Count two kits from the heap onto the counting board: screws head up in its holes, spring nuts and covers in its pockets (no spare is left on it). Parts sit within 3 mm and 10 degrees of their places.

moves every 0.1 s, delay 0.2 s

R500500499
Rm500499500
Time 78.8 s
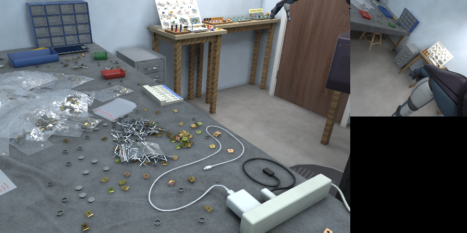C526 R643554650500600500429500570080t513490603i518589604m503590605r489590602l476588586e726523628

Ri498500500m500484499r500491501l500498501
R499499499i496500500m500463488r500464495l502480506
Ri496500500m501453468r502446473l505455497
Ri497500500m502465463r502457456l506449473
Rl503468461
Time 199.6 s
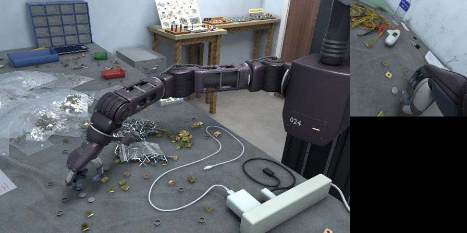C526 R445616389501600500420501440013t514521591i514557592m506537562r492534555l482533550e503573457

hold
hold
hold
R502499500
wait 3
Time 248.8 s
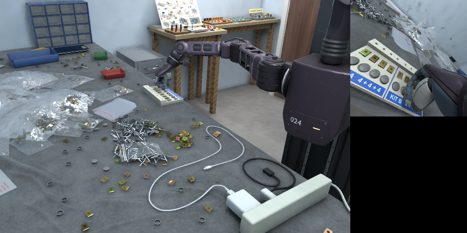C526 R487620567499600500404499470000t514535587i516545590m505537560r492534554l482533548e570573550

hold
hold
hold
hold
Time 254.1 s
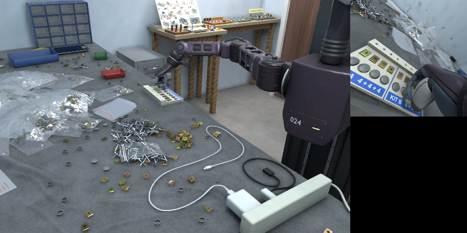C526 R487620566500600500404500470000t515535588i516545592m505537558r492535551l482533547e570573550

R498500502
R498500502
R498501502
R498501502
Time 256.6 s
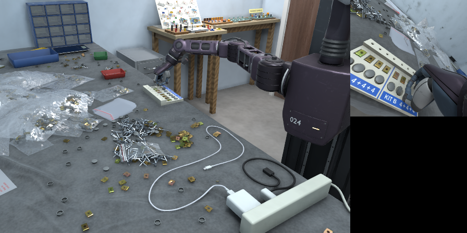C526 R487618568500600500404500470000t515535589i516545592m505537558r492535551l482533547e569572550

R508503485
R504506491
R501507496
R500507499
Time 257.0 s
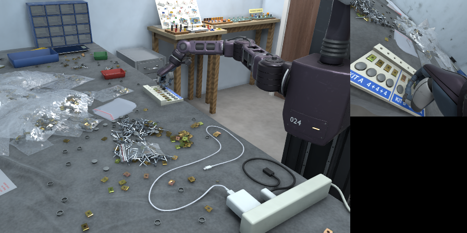C526 R490620563500600500404500470000t515535589i516545592m505537558r492535551l482533547e574571551

R500504500
R499502501
R497501504
R495500507
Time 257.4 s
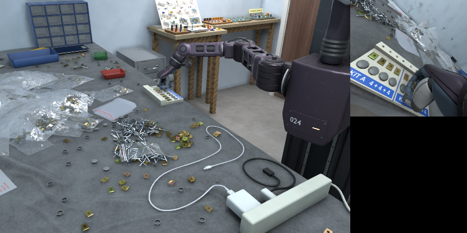C526 R489621564500600500404500470000t515535589i516545592m505537558r492535551l482533547e574572551

R495500507
R496499506
R498499504
R498498504
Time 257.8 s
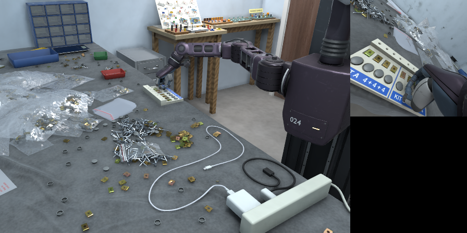C526 R488621567500600500404500470000t515535589i516545592m505537558r492535551l482533547e571573551

R498497502
R498494502
R498491502
R498490503
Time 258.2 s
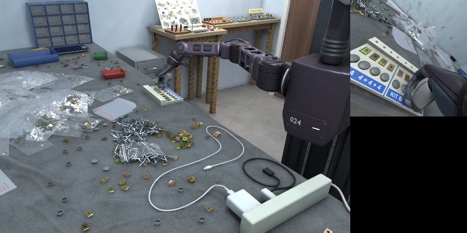C526 R487620568500600500404500470000t515535589i516545592m505537558r492535551l482533547e570573550

R498493502
hold
hold
R500499499
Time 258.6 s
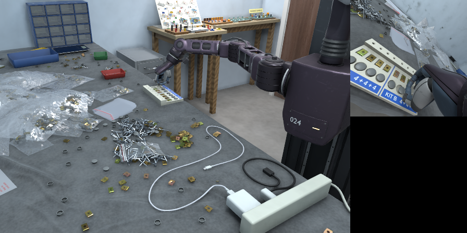C526 R487618569500600500404500470000t515535589i516545592m505537558r492535551l482533547e568572550

hold
R500500499
R501503498
R501505497
R501505497
R501505497
R501505498
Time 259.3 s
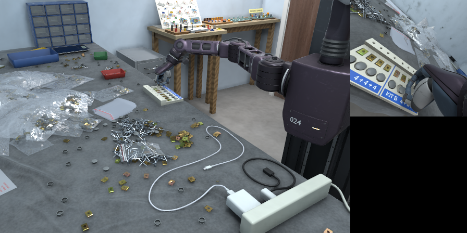C526 R487619569500600500404500470000t515535589i516545592m505537558r492535551l482533547e569573550

R501505498
R500504499
R500503499
R500503499
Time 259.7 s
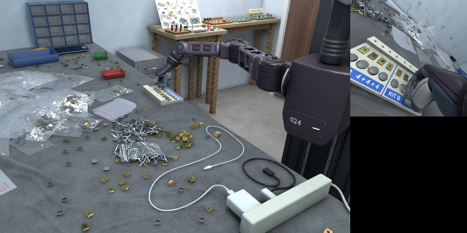C526 R487621569500600500404500470000t515535589i516545591m505537558r492535551l482533547e569574550

R500499499
R500499499
hold
hold
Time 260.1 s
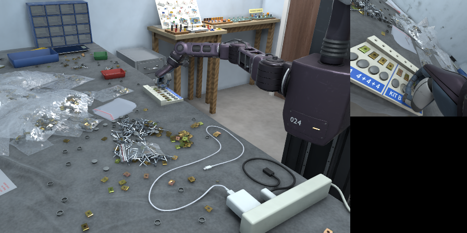C526 R487621569500600500404500470000t515534589i516545591m505537558r492535551l482533547e569574550

hold
hold
hold
R500500497500500499500
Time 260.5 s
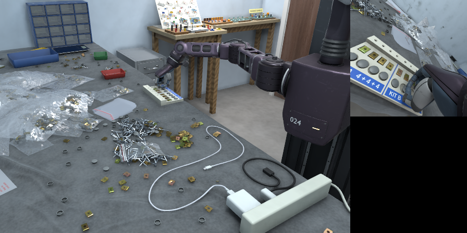C526 R487621569500600500404500470000t515534589i516545591m505537558r492535551l482533547e569574550

R501500496
R501500495
R501500495
R501500496
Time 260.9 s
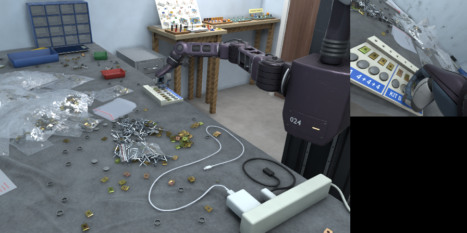C526 R487622568501600500404501470000t515534589i516545591m505537558r492535551l482533547e569574550

hold
R500500498
hold
hold
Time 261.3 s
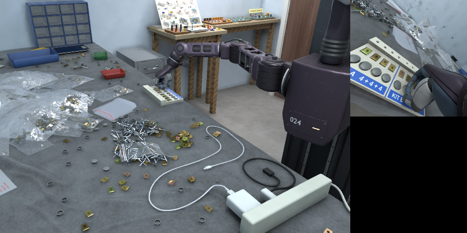C526 R487622567501600500404501470000t515534589i516545591m505537558r492535551l482533547e570574550

hold
R500496499500500501500
R499492501
R498489504
R495489507
R496493506
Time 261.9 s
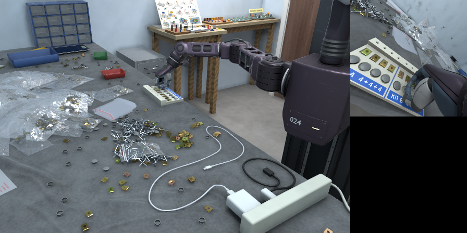C526 R487620567500600500404500470000t515534589i516545591m505537558r492535551l482533547e569573550

hold
hold
hold
R500502503
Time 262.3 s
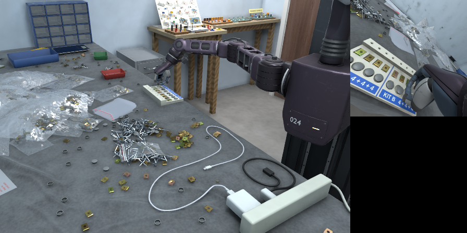C526 R486618570500600500404500470000t515534589i516545591m505537558r492535551l482533547e567573550

R499505507
R499508508
R499510504
R500509500
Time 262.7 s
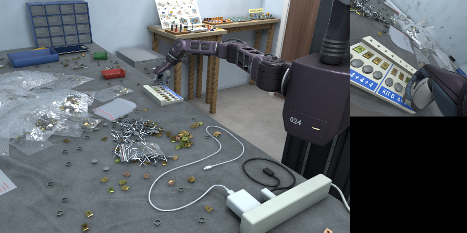C526 R486620572500600500404500470000t515534589i516545591m505537558r492535551l482533547e566574550

R500506497
R501502495
R502500494
R502500495
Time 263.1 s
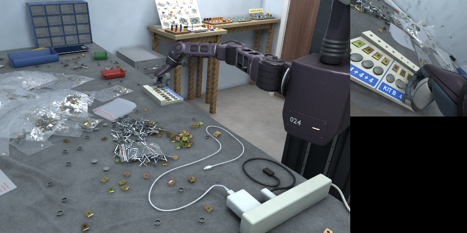C526 R486622572500600500404500470000t515534589i516545591m505537558r492535551l482533547e566575550

R502500495
R501500496
R501499496
hold
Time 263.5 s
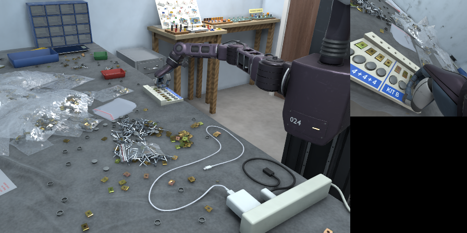C526 R486623570500600500404500470000t515534589i516545591m505537558r492535551l482533547e567575550

R501499498
hold
hold
hold
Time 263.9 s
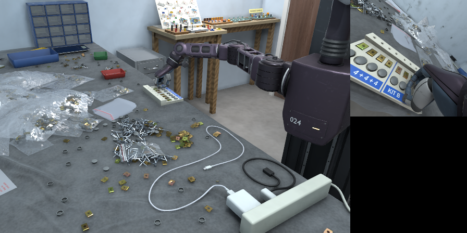C526 R487623570500600500404500470000t515534589i516545591m505537558r492535551l482533547e568575550

R499498500t500499501i500500499r500500501
R498495501t499494501i499506500m500500502r500500502l501500501
R498489498t499488502i498512500m500499503l501499502
R499483491500501500500t499487501i498513501m500499503r500500502l500500503
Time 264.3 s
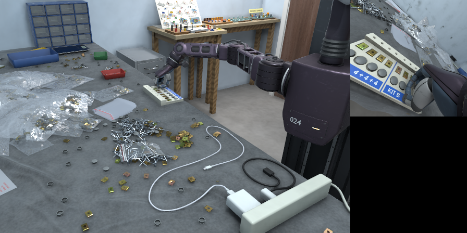C526 R486622570500600500405500470000t514531590i515548591m505537559r492534553l482533547e567575550

R496478477500502500500m500500502l500500502
R491478464500503500500m500501502r500500502
R485485451
R482493443500503500500r500499501
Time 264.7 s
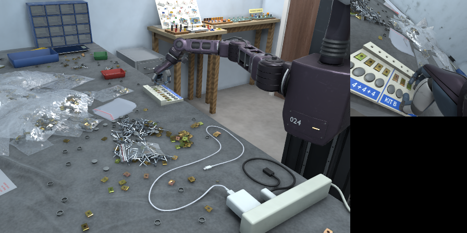C526 R484614561500600500404500473015t514520591i514559592m505536562r492534555l482533550e569570550

R481498439500503500500
R481499439500503500500
R481499439500502500500
R481499440500503500500
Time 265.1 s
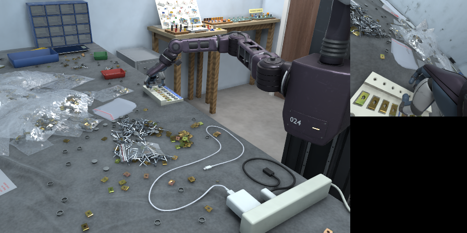C526 R476613539500600500403500476015t514520591i514559592m505537562r492534555l482533550e565564549

R481500439500503500500
R481500439499503500500
R480500439499503500500
R481500439500503500500
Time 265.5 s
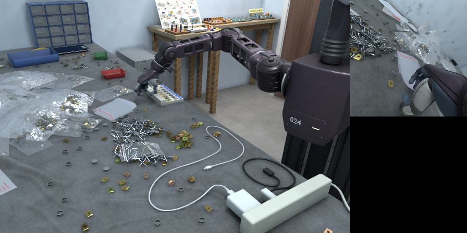C526 R468613517500600500402500480015t514520591i514559592m505537562r492534555l482533550e555560546

R481500438500503501500
R481499439500503501500
R481499439500503500500
R481499440500503500500
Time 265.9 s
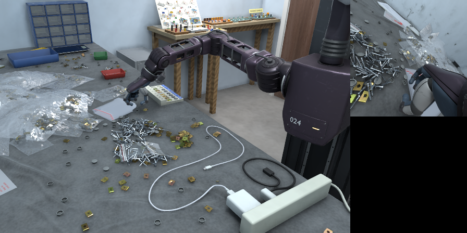C526 R462613497500600500401500483015t514520591i514559592m505537562r492534555l482533550e540563540

R481500439500503500500
R482500439
R482500439500502501500
R482500440500503501500e463519451
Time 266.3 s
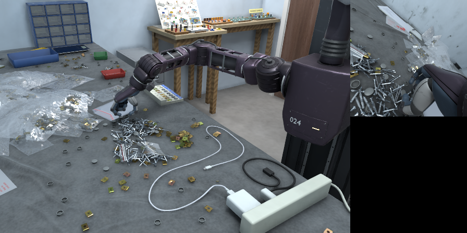C526 R453613471501600500401501487015t514520591i514559592m505537562r492534555l482533550e523572527

R482500440500503501500
R482499440500503500500e471509446
R483500441500503500500e475502445
R484500446500503501500e479493447
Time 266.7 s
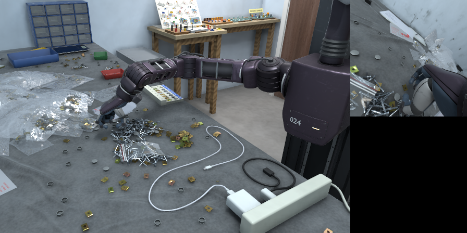C526 R446613451501600500400501490015t514520591i514559592m505537562r492534555l482533550e510579508

R486500454500503501500e486489456
R490502465e491490466
R493504477500502501500e495496476
R496506485500503501500e498498485
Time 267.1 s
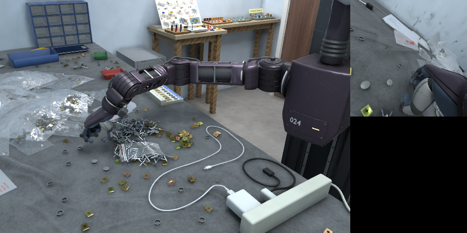C526 R440614434501600500400501494015t514520591i514559592m505537562r492534555l482533550e503576491

R498505492
hold
hold
hold
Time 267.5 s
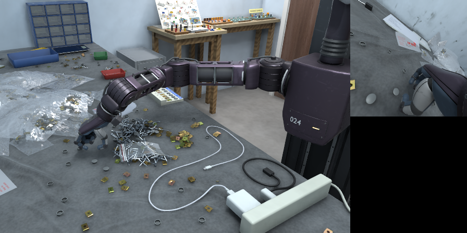C526 R439616429500600500400500497015t514520591i514559592m505537562r492534555l482533550e502575486

hold
hold
R502499501
hold
R502499501
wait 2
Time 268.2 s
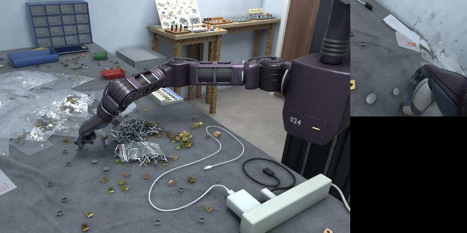C526 R439616430500600500400500496015t514520591i514559592m505537562r492534555l482533550e502575486

R501508498
R502516496
R502521495
R501519495
R501516496
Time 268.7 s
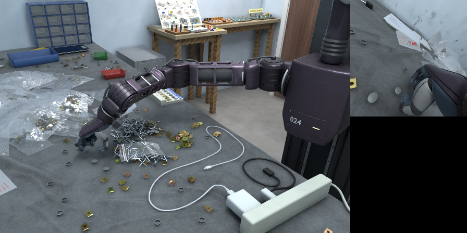C526 R439621429500600500400500496015t514520591i514559592m505537562r492534555l482533550e502577486

R502512496499499500500
R502506498
hold
hold
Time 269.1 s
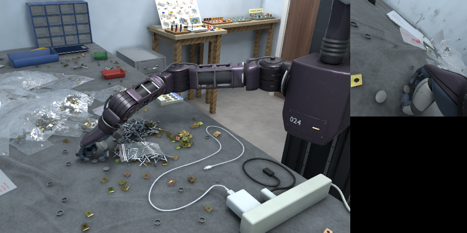C526 R439626427500600500400500496015t514520591i514559592m505537562r492534555l482533550e502580485

Rt501505500i501495500
hold
Ri501495500
Ri500495501
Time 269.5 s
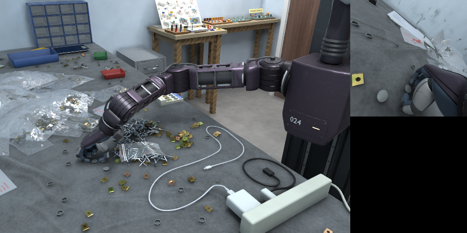C526 R439626427500600499400500496009t514524591i515555591m505537562r492534555l482533550e502580485

Rt500501500
Rt500502499i500495500
R501501500t500499499i500499499
Rt500502498i500497498m500500498r500500498l500500499
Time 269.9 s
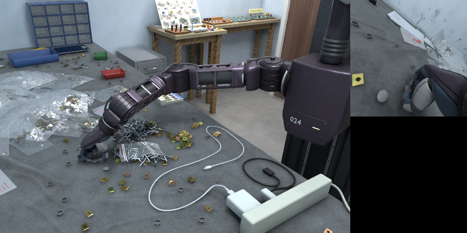C526 R439626427500600499400500496006t514525591i515551592m505537562r492534555l482533550e502580485

R501500500m500500497l500500498
Rt501504499i501497499r500500497l501500498
Ri500496499m500500497l501500498
Rr500500498l501500498
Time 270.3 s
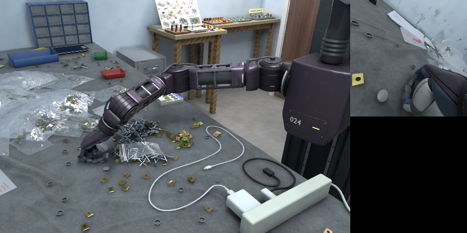C526 R439626428500600500400500496006t515525590i515551591m505537560r492533553l482533548e502580485

Rt500504499m500500497r500500498l500500498
R501499499t500503499r500500498l500500498
R501495500m500500497
R501489501500500501500t500502499i501497499r500501499l500501499
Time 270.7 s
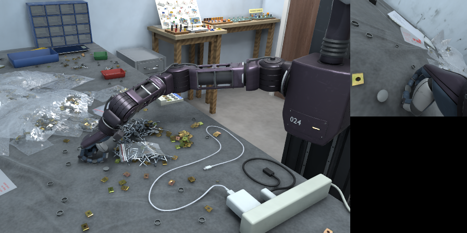C526 R439626427500600500400500496006t515525590i515551591m505537557r492533551l482533546e502580485

R502481504m500500499
R504476509m500500501l500501500
R508474523500499500500i500498499m500500502l500500501
R512476537r499501501
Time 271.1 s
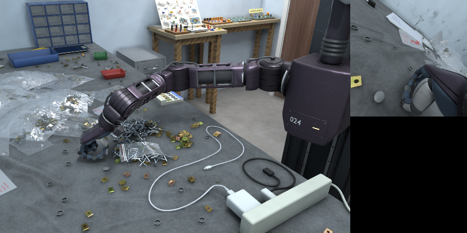C526 R440620429500600500400500496006t515525590i516551591m505537555r492534550l482534545e502578487

R516483550500498500500
R518492556t499501500m500500501
R518498559501498500500l500500501
R518500559
